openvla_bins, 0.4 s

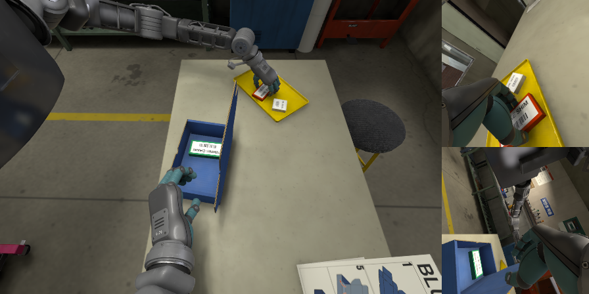R -65 92 422, 35 -14 93, -50 -86 5, 34, tips 15 22 124, 20 71 125, 4 72 125, -12 72 121. L 186 -243 882, 18 31 93, -76 -55 33, 48, tips 16 -11 125, 21 -75 125, 4 -75 126, -12 -70 122. Base. Camera 667, -2 -50 -87

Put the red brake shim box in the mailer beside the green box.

128 128 128 128 128 128 89 128 128 128 128 128 128 128 128 128 128 128 128 128 120 114 128 128 128 88 128 128 128 128 128 128 128 128 128 128 128 128 128 128 128
